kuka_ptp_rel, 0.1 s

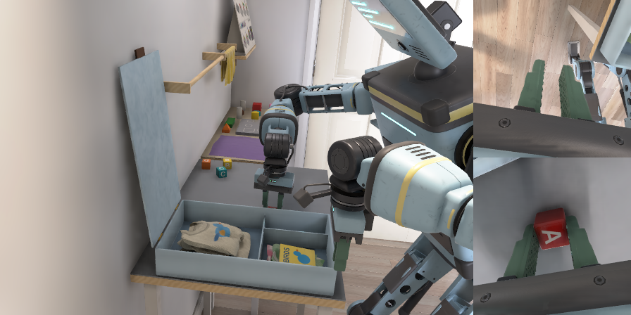R joints 99 46 -95 120 -107 81 8, 402 -185 29, 0 0 -100, 93 -38 0, 31. L joints 120 65 -91 131 -86 91 -129, 375 270 179, 0 0 -100, -27 -96 0, 18. Torso joints 428. Base. Camera 663 890 648, -13 -92 -38, -99 12 4

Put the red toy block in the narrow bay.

R: PTP_REL {A1 0.44, A2 0.13, A3 0.34, A4 0.38, A5 0.58, A6 0.49, A7 0.08}
R: GRIP(21.6)
